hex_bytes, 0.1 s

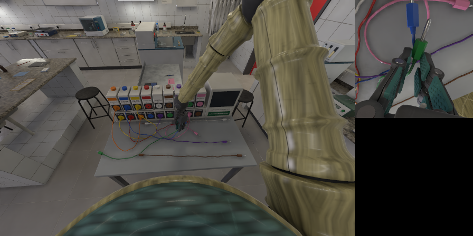R 19 662 515, -1 100 0, 63 1 -78, 16. Camera 777, 0 74 67, 100 0 0

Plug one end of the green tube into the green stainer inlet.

7E779880680F7FE713FFF
